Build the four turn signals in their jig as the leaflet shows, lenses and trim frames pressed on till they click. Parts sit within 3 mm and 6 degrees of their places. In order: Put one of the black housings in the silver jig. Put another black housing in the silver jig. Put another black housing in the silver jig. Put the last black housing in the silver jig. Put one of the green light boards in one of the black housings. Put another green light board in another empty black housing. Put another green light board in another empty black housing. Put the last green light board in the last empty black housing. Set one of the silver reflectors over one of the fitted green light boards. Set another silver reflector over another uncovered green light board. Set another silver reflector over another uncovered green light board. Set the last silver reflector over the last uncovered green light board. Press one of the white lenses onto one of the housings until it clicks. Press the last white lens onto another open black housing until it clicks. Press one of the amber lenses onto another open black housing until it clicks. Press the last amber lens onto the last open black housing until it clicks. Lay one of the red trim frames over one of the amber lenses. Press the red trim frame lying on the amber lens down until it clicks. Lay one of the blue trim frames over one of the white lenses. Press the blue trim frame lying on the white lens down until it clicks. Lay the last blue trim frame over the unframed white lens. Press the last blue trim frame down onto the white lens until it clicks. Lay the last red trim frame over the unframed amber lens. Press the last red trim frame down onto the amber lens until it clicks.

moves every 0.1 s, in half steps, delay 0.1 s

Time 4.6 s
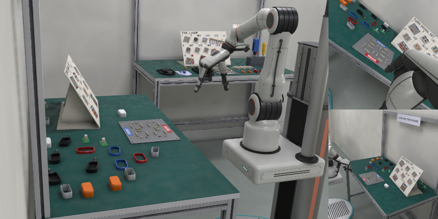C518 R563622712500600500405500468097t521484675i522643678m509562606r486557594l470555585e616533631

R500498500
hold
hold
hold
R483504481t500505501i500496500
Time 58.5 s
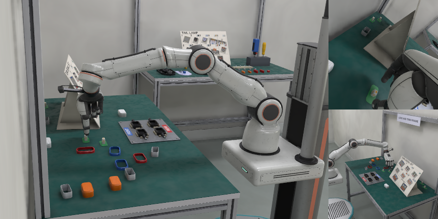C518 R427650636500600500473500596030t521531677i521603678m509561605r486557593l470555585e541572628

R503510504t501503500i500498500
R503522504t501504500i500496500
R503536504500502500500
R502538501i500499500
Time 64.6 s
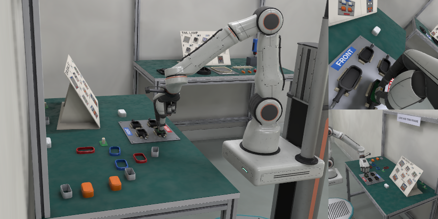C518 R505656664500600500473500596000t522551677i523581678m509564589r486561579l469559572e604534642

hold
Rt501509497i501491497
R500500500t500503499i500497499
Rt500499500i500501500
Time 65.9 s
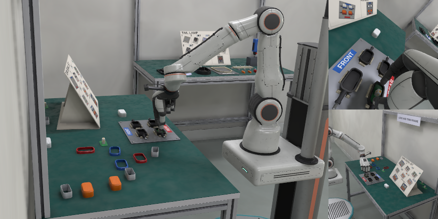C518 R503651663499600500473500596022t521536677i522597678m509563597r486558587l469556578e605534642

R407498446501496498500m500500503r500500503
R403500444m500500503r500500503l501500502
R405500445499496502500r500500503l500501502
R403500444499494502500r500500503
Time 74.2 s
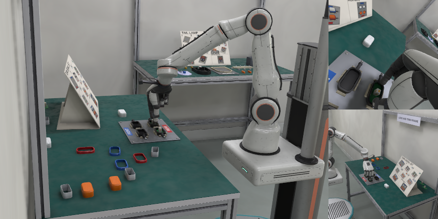C518 R496653689500600499473501596025t521533677i522597678m509563597r486558587l469556579e597535645

R503482499m500500503r500500503l500500502
Ri500499500m499500503r500500503l501500502
R500500500t500501500r500500503l501500503
Rr500500503
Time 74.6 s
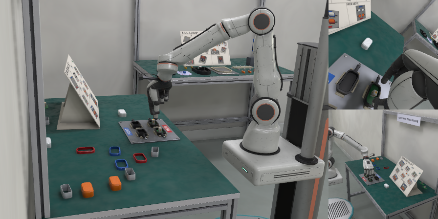C518 R496649689500600499473501596025t522534677i521599678m509561604r486557591l469556582e599535645

hold
R500492500l500500501e500494500
R500482500e500482500
R500470500e500470500
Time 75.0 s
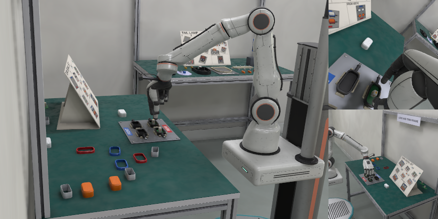C518 R496649689500600498473501596024t522535677i521599678m509561605r486557594l470555584e599534645

R503460499e500462500
R503452499e503458499
R502446501e505458498
R500452500e503460499
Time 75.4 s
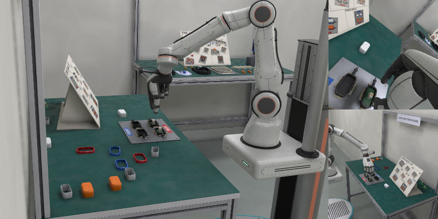C518 R496640689500600499473501596024t522535677i521599678m509561605r486557594l470555585e599526645

R500460500e497460501
R500462500e497460501
R502458501e500460500
R503460499e500460500
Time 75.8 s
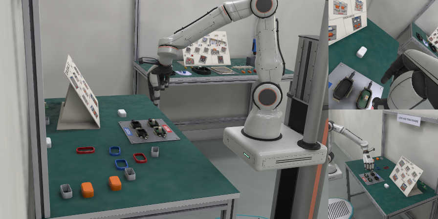C518 R496631689500600498473501596024t522535677i521599678m509561605r486557594l470555585e600518645

R503462499e498460499
R500460500e498460499
R500456500e500458500
R500456500e500458500
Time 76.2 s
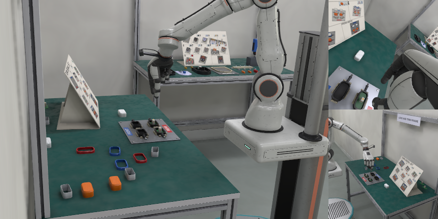C518 R496622689500600499473501596024t522535677i521599678m509561605r486557594l470555585e600509645

R502458501e500458500
R502458501e500458500
R503460499e500460500
R501460498e498460499
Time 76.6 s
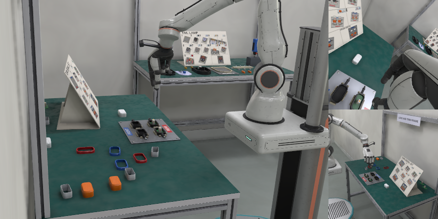C518 R496613689500600498473501596024t522535677i521599678m509561605r486557594l470555585e600500645

R501464498e496460500
R500472500e493462501
R502484501e495476502
hold
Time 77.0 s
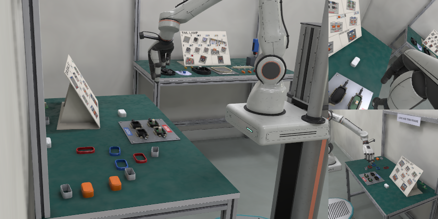C518 R496605689500600499473501596024t522535677i521599678m509561605r486557594l470555585e599491645

hold
hold
hold
hold
B500499500
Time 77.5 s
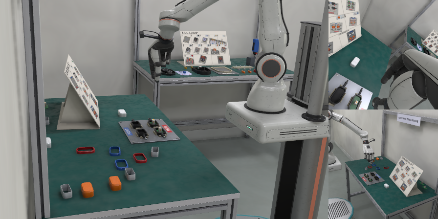C518 R496605689500600498473501596024t522535677i521599678m509561605r486557594l470555585e599490645

B501494500
R500498500 B502486500
B504478500
B506471500
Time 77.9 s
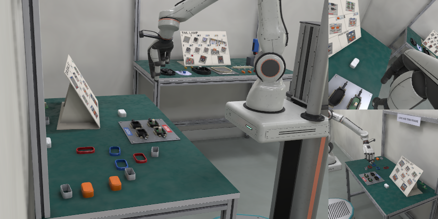C518 R495604691500600499473501596024t522535677i521599678m509561605r486557594l470555585e598490648

B508464500
B508457500
B509451500
B511445500
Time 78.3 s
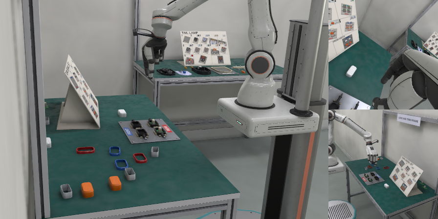C518 R487605705500600499473501596024t522535677i521599678m509561605r486557594l470555585e590490661

B512441500
B512437500
B512435499
B513433499
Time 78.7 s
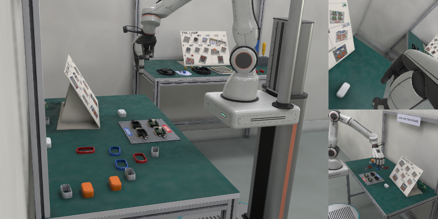C518 R474605728500600499473501596024t522535677i521599678m509561605r486557594l470555585e577490684

B514430500
B514430500
B513431500
B513432500
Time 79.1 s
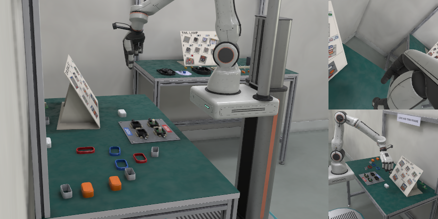C518 R458605754500600498473501596024t522535677i521599678m509561605r486557594l470555585e561490710

B513435500
B513436500
B512441500
B510445500
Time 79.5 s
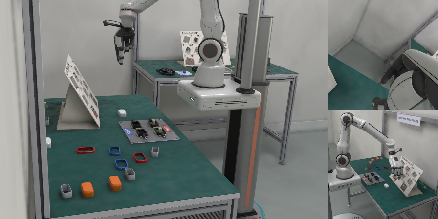C518 R444605780500600498473502596024t522535677i521599678m509561605r486557594l470555585e546490735

B509451500
B508457500
B507464500
B506471500
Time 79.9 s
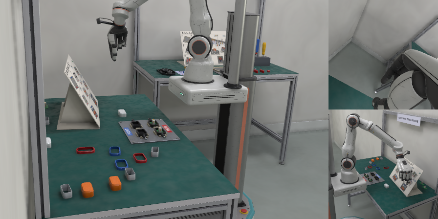C518 R432605799500600498473502596024t522535677i521599678m509561605r486557594l470555585e535490755

B505478500
B503486500
B501493500
hold
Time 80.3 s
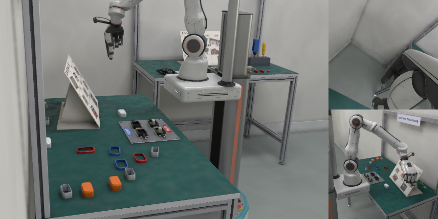C518 R427605808500600498473502596024t522535677i521599678m509561605r486557594l470555585e530490763

hold
hold
hold
R484506496498486499500
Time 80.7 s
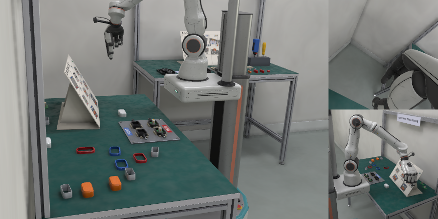C518 R427605808500600498473501596024t522535677i521599678m509561605r486557594l470555585e530490764

R468512491499470497500
R462514490499464497500
R462514490499464497500
R462514490497464496500
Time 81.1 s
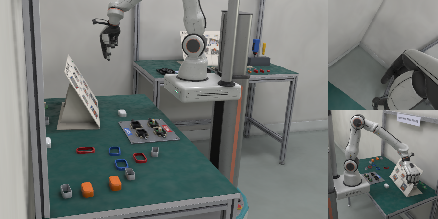C518 R422607807502600498457503590024t522535677i521599678m509561605r486557594l470555585e527490765

R462514490497464498500
R462512490498462499500
R463514488500462500500
R461514488498464499500
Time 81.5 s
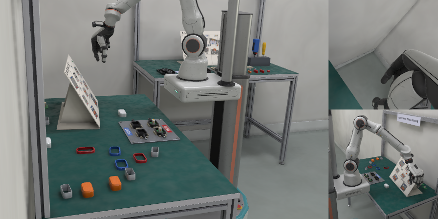C518 R413610804506600498434505575024t522535677i521599678m509561605r486557594l470555585e522492766

R461514488498464499500
R462514490499464497500
R463514488499464497500
R463514488500464500500
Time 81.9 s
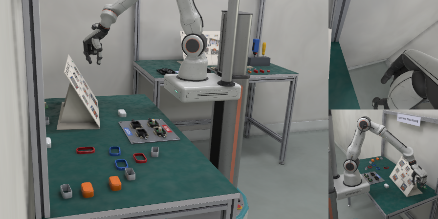C518 R405614802509600500416508554024t522535677i521599678m509561605r486557594l470555585e516494768

R463514488500464500500
R463514488500462500500
R463516488500462500500
R465516489501464503500
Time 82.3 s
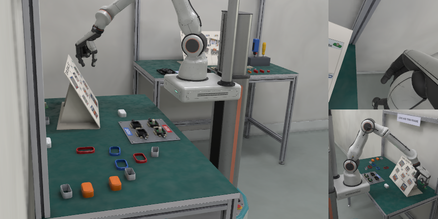C518 R396617799511599504405509529024t522535677i521599678m509561605r486557594l470555585e508497771

R466518488501464503500
R467520486501464503500
R468522487503464504500
R469522485502464505500
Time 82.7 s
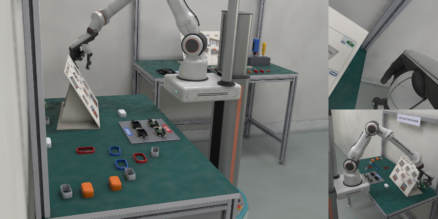C518 R388621797509599509400509502024t522535677i521599678m509561605r486557594l470555585e501501773

R470522483499464506500
R471524486499464506500
R471524486501464507500
R471524486501464507500
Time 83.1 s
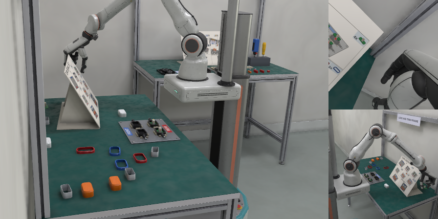C518 R381627794504599512403507475024t522535677i521599678m509561605r486557594l470555585e494506776

R469524485500464509500
R469524485500464509500
R472524484498464508500
R475524484498464508500
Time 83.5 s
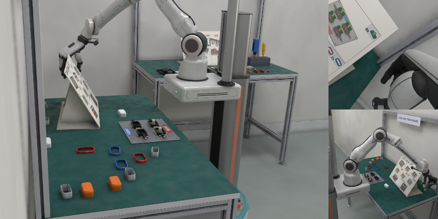C518 R374633791495599514414503450024t522535677i521599678m509561605r486557594l470555585e487512779

R476524482498464508500
R475522479498464508500
R476522477498466508500
R480522475498464508500
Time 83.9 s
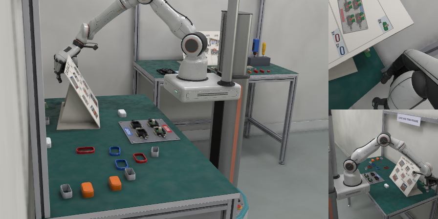C518 R367638787487599511431499428024t522535677i521599678m509561605r486557594l470555585e479520782

R482522471498464508500
R483522470498464508500
R486520467496464507500
R488516464496466507500
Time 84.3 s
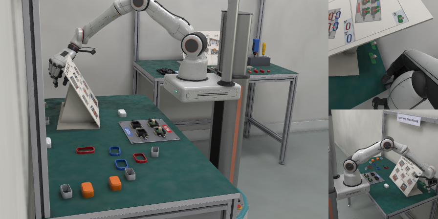C518 R362643780479598506453496412024t522535677i521599678m509561605r486557594l470555585e473529783

R487514461498466508500
R490510456497464510500
R491508454497464510500
R492506449496466507500
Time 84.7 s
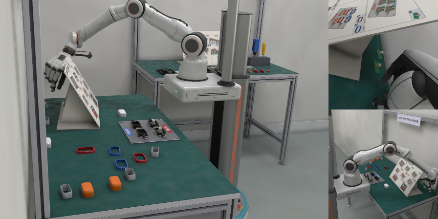C518 R359646771473596498479492403024t522535677i521599678m509561605r486557594l470555585e467539783

R490506444496466507500
R489502441496464507500
R488500439496464507500
R488500439496466507500
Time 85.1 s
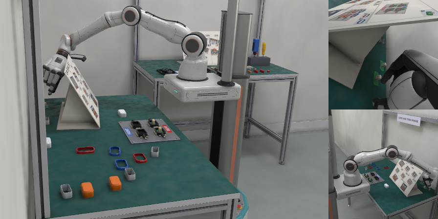C518 R356648759469594488506490401024t522535677i521599678m509561605r486557594l470555585e462548780

R489502441496468507500
R491510451496472507500
R494518465495480504500
R498514483496490503500
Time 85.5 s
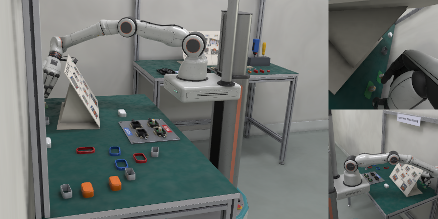C518 R354649746468592478531489406024t522535677i521599678m509561605r486557594l470555585e457563776

R501504494
R503496499500500500500
hold
hold
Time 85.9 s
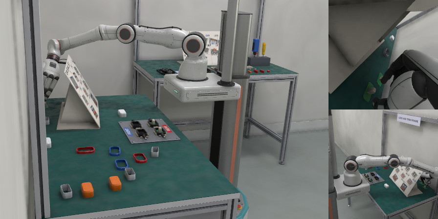C518 R353651744469592476535488407024t522535677i521599678m509561605r486557594l470555585e457569775

hold
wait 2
R503496499
hold
hold
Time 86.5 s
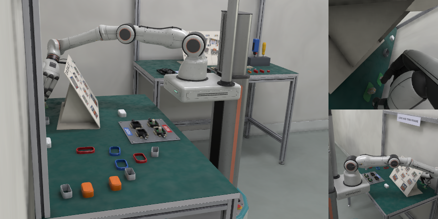C518 R353651744469592476535488407024t522535677i521599678m509561605r486557594l470555585e457570775

hold
R504512497
R504524493501502503500
R503528490501504503500
R500520491
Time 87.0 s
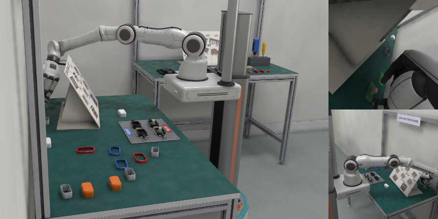C518 R353654743468592476535488407024t522535677i521599678m509561605r486557594l470555585e456570775

R501518494
R503514495501502503500
hold
R503498499
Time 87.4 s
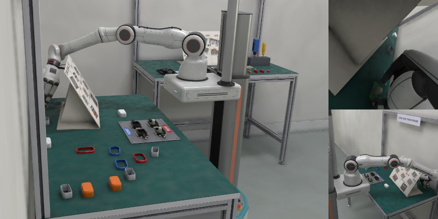C518 R353658742467592477533489406024t522535677i521599678m509561605r486557594l470555585e456569774

R502498501500500500500
hold
hold
Rt500503500i500498500
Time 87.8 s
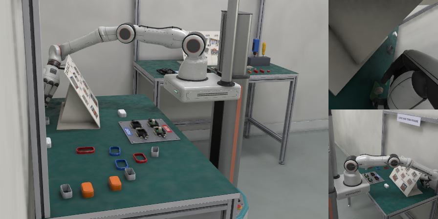C518 R353658742467591477533489406024t522535677i521599678m509561605r486557594l470555585e456569774

Rt500505500i500496500
Ri500496500
Rt500504500i500495500
Rt500504500i500495500
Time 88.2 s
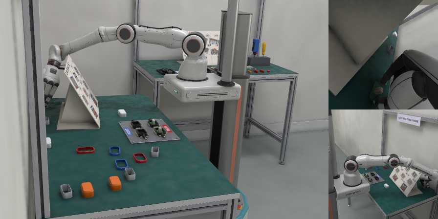C518 R353658742467591477533489406018t522540677i522596678m509561605r486557594l470555585e456569774

Rt500504500i500495500
Rt500504500i500495500
Rt500504500i500495500
Rt499504500i500495500
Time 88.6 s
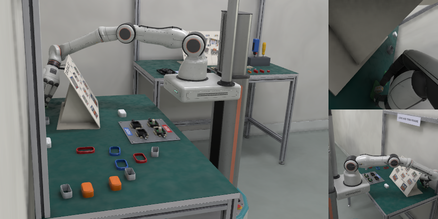C518 R353658742467591477533489406010t522544677i522590678m509561605r486557594l470555585e456569774

Rt499504500i500494500
Rt499504500i500494500
Rt500504500i500494500
Rt500505500i500494500
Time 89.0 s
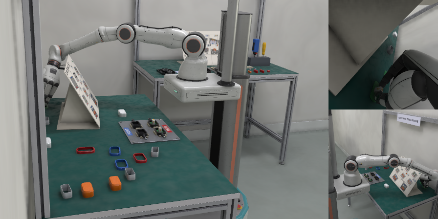C518 R353658742467591477533489406002t521549677i522583679m508561606r486557594l470555585e456569774

Rt501502499i501496499
Rt501507498i502492497m500500497r500500497l501500498
Rt501512496i502488495m501499495r500500496l501501496
R503494499t501513496m501500495r500500496
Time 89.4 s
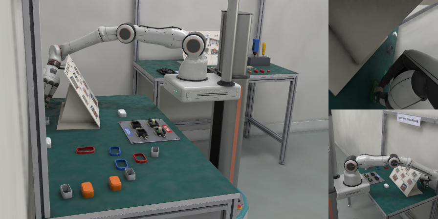C518 R353658742467591477533489406000t521550677i523581678m508562604r486557592l470556583e456569774

R502476501500502500500t501514496i501488496m500500495r500500496l501501496
R500454500501504498500i502488496m500500495r500500496l501501497
R497424501500512496500m500500496r500500496l501501497
R498408499499520493500m500500496r500501496l500501497
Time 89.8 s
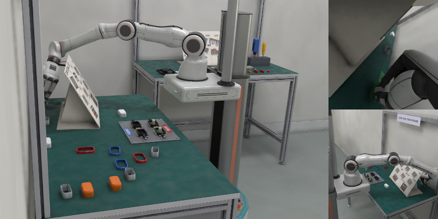C518 R353652742467592478530489405000t521551677i523581678m509562597r486557587l470557578e457565774

R499394493501528494500m500500496r499501496l500500497
R504392484502532492500m500500496r499501496l500501497
R514398471503534495500m500501496r499501496l500501497
R520406463502534497500
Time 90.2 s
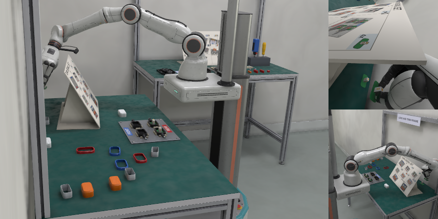C518 R353630740468594486508488401000t521551677i523581678m509562592r486558582l469558574e462544772

R529412457503536499500m500501497r500502498l500501498
R533418457503536499500
R539420455502536501500
R540422456502536501500
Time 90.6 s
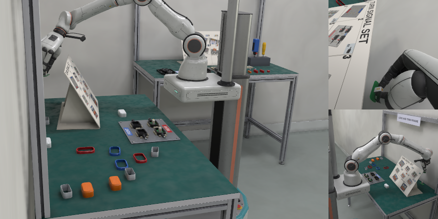C518 R359612732467594496481490402000t521551677i523581678m509563589r486560580l469560572e476520765

R543424455504536500500
R543426455504538500500
R545432456502536501500
R546440459502534501500
